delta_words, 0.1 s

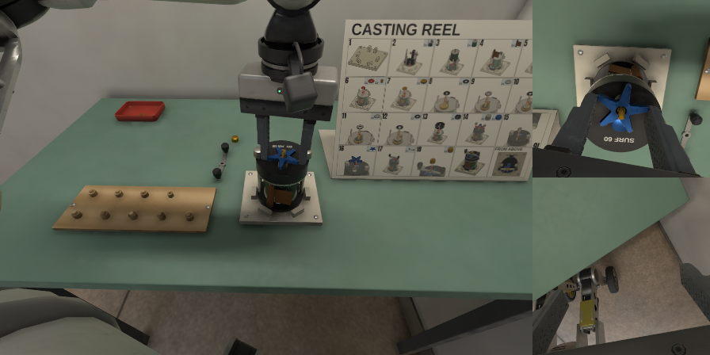R 465 129 121, 0 100 0, 93 0 -37, 110. L 27 218 270, 1 100 0, -98 1 20, 47. Base. Head 22 45. Camera 1204, 0 71 70, 100 0 0

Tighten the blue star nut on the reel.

R right 0 L left 1 cw 29 tipleft 1 close 10 B500500500
